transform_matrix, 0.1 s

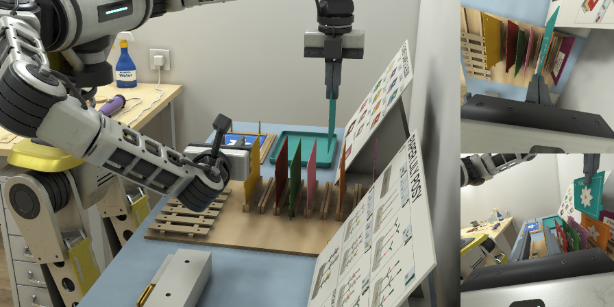R 391 -63 184, -20 98 0, 98 20 0, 28. L 532 111 250, 1 0 -100, 98 20 1, 0. Base. Camera 853 -1041 585, -40 84 -36, 91 42 -1
right matrix: 0.004 0.981 -0.195 0.391 0.004 0.195 0.981 -0.063 1.000 -0.004 -0.003 0.184; gripper: 0.028
left matrix: -0.199 0.980 0.005 0.532 0.980 0.199 0.001 0.111 0.000 0.005 -1.000 0.250; gripper: 0.000
base: 0.000 0.000 0.000

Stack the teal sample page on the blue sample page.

left matrix: -0.208 0.978 -0.003 0.480 0.978 0.208 0.004 0.123 0.005 -0.002 -1.000 0.250
